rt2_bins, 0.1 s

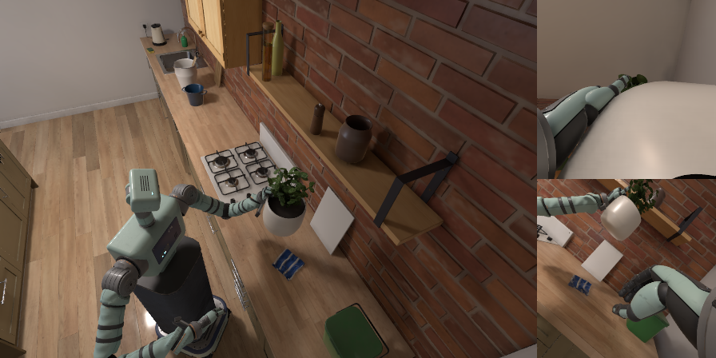R 398 -170 295, 22 52 -83, 54 64 54, 14, tips 13 26 105, 18 53 105, 3 53 105. L 494 302 592, 92 -18 35, 36 3 -93, 0, tips 54 -81 67, 19 -35 52, 4 -32 54. Camera 697 -514 1590, -21 65 -73, 94 34 3

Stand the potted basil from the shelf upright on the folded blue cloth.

0 128 128 128 128 128 128 210 128 128 128 128 128 128 128 128 128 132 125 110 128 129 129 255 128 128 128 128 128 128 128 128 128
